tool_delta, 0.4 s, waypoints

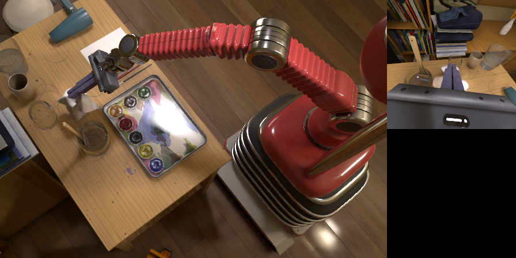R -305 1213 531, -77 57 -30, -36 1 93, 2. Camera 2126, 7 94 33, 100 -7 0

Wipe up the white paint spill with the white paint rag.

R500500500500500500498
